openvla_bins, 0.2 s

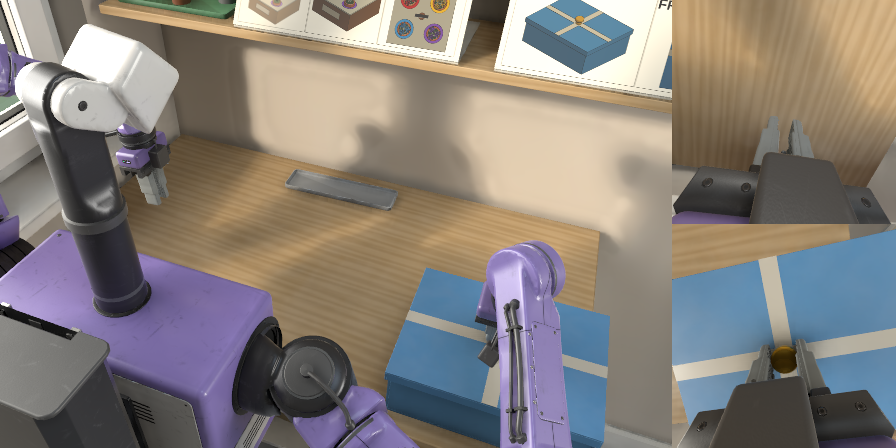R 261 171 928, 12 52 85, 93 24 -28, 31. L -359 -59 1205, 8 78 62, -36 60 -71, 16. Base. Camera 841, 1 -77 -64

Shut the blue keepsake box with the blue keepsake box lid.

128 127 127 128 128 128 56 128 128 128 128 128 128 43 128 128 128
